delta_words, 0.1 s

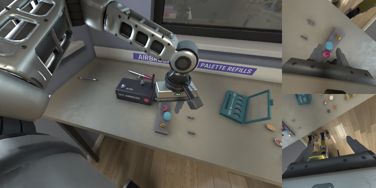R 393 93 24, 0 100 0, 85 0 -52, 110. L 103 335 256, 0 100 0, -100 0 -7, 48. Base. Head 31 45. Camera 408, 0 70 71, 100 0 0

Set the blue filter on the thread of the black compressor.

L down 6 away 1 B500500500
